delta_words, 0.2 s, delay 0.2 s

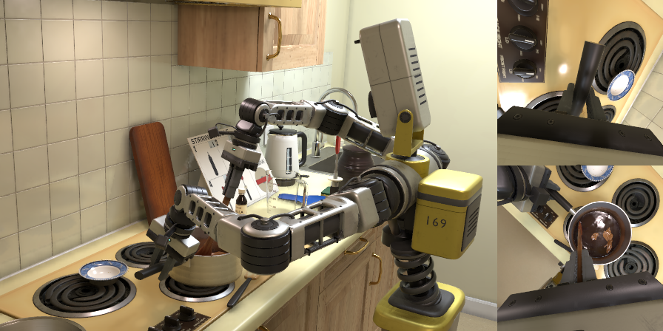R -32 428 1389, -27 95 -14, -45 0 89, 9. L -187 581 1248, -37 91 19, -78 -42 46, 23. Base. Camera 673, 1 25 97, 100 -4 0

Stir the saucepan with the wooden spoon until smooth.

R left 61 down 4 away 46 tipaway 4 tipleft 6 close 9 L down 1 tipaway 0 close 6 B500500500
